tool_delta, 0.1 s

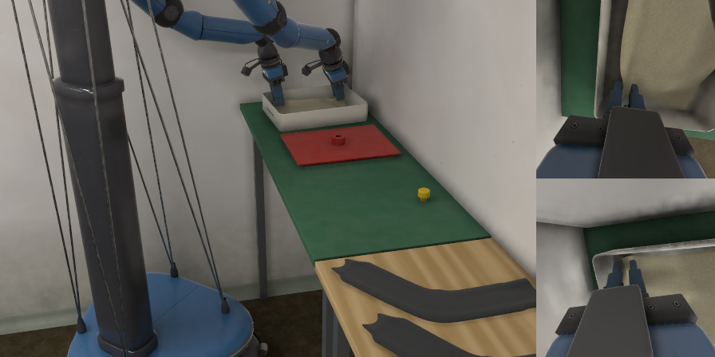R 216 704 2063, 20 91 36, 30 30 -91, 16. L 15 703 2011, 18 98 2, 26 -3 -96, 16. Base. Camera 744, -1 44 90, 100 3 0

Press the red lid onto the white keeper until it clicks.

R510491468487490500500 L505502461502487501500 B500500500
